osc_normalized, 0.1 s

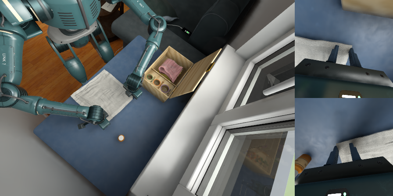R 515 -210 756, 1 0 -100, -100 -7 -1, 34. L 489 27 756, 0 1 -100, 99 13 0, 32. Base. Camera 693 -198 1576, -15 33 -93, 64 75 17

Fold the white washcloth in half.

[0.000, 0.000, 0.000, 0.000, 0.000, 0.000, 0.52, 0.000, 0.000, 0.000, 0.000, 0.000, 0.000, 0.51, 0.000, 0.000, 0.000]
